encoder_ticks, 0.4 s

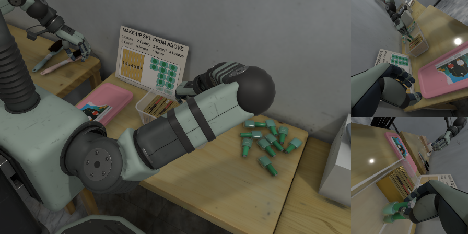R joints 127 38 35 106 9 -29 -106, 479 -115 97, 15 8 -99, -6 100 7, 4, tips 13 27 104, 14 51 105, 5 37 55, -8 35 49. L joints 140 80 59 119 65 -29 -102, 399 282 174, 1 0 -100, -47 88 -1, 23, tips 12 -22 104, 18 -57 105, 4 -57 106, -11 -57 102. Torso joints 618. Base. Camera -146 -520 795, 57 41 -71, 57 -82 -1
3496,2483,2447,3257,2152,1717,838,4,13,27,104,14,51,105,5,37,55,-8,35,49,3646,2959,2722,3405,2785,1723,889,23,12,-22,104,18,-57,105,4,-57,106,-11,-57,102,618,0,0,2048

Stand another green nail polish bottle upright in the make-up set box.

3451,2469,2440,3235,2128,1736,820,0,13,34,103,14,45,104,5,37,56,-8,35,49,3646,2959,2723,3406,2785,1723,889,23,13,-21,104,18,-57,105,4,-57,106,-11,-56,102,618,0,0,2048
